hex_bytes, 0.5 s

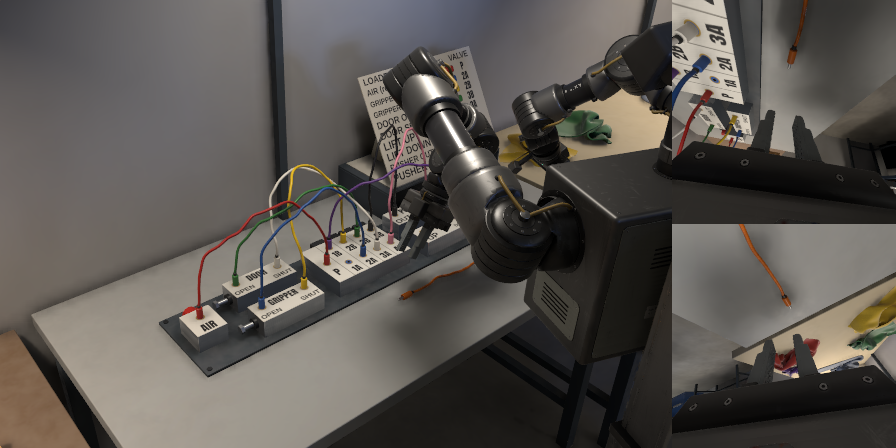R 564 858 1590, 44 82 35, -43 -15 89, 26. L 158 862 1286, -42 85 -32, 62 1 -78, 26. Base. Camera 1002, 0 53 85, 100 0 0

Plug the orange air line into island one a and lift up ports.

82D8FAB857E9630559C2FA0A7C49C87EC59B83FC37800800800
